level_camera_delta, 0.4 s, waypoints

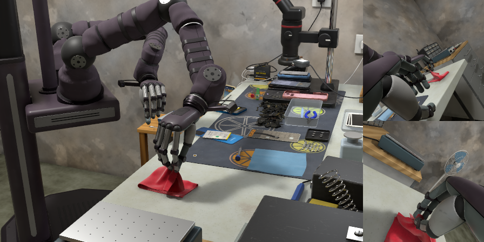R -29 499 1053, -20 94 -29, -60 -35 -72, 0, tips 14 34 140, 22 44 142, 4 44 141, -13 42 136, -28 44 120. L -117 490 1391, 7 74 -67, -18 67 72, 30, tips 15 -20 140, 21 -65 141, 4 -65 141, -13 -65 136, -27 -68 121. Camera 564, -1 34 94, 100 3 0

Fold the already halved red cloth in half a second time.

R511513499487490495500t502518495i497489495m501495497r500500500l500500500 L500500500t500499500i500500500m500500500r500500500l500500500
